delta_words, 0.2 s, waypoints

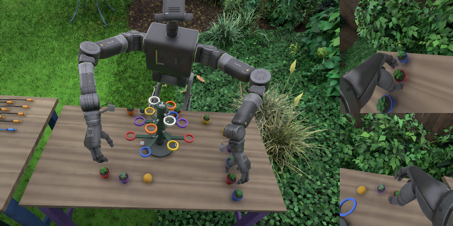R -207 804 483, 41 91 -9, -23 0 -97, 58, tips 15 10 124, 24 83 125, 6 84 125, -10 40 66, -21 39 59. L 365 927 454, -16 98 -13, -65 0 76, 54, tips 15 -14 124, 24 -82 125, 6 -83 125, -10 -40 66, -21 -39 60. Base. Camera 998, 5 74 67, 100 -7 0

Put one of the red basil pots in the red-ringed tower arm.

R right 0 close 1t500500500i500500500m500501500r500501499l500500500 L down 18 tipaway 0 open 1t500502500i501500500m500502500r500500501l501500500
